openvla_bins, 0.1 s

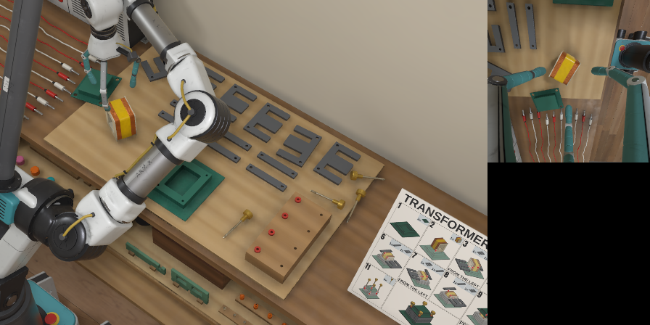R -338 -184 1815, -7 59 80, -89 33 -32, 99, tips 0 -56 200, 49 28 200, -49 28 200. Base. Camera 2343, 6 -59 -80

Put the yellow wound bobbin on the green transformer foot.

127 133 134 128 128 128 146 128 128 128 128 128 128 128 128 128 128 128 128
